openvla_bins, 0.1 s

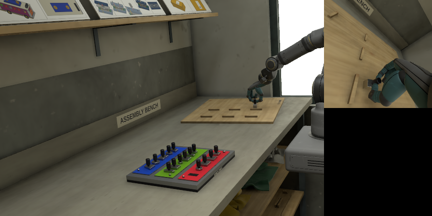R 437 -25 1798, 9 97 23, -63 -12 77, 5, tips 14 25 91, 15 48 92, 5 37 62. Base. Camera 433, -10 -97 -21

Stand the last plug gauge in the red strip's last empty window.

128 128 128 128 128 128 0 128 129 128 128 127 128 128 128 127 128 128 128
